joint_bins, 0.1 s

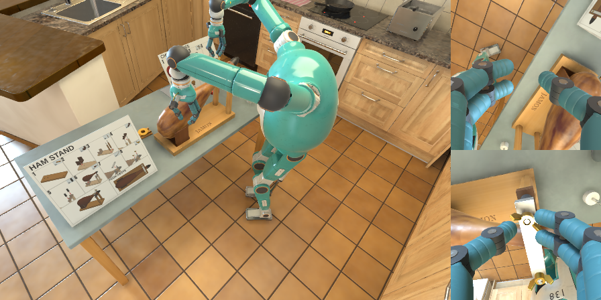R joints 120 77 -86 112 -61 92 19, 385 -218 1140, 0 1 -100, -77 -64 0, 17, tips 0 -17 145, 12 16 147, -12 17 147. L joints 135 78 -115 87 -57 92 11, 457 333 1170, -2 -1 -100, 96 -29 -2, 24, tips 0 21 146, 12 -20 146, -12 -20 146. Torso joints 483. Base. Camera 309 1025 1788, 0 -66 -75, -100 -5 5

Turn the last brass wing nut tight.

127 128 128 129 127 127 95 35 128 128 128 128 128 128 128 128 128 128 128 128 128 128 128 128 48 128 128 128 128 128 128 128 128 128 128 128 128 128
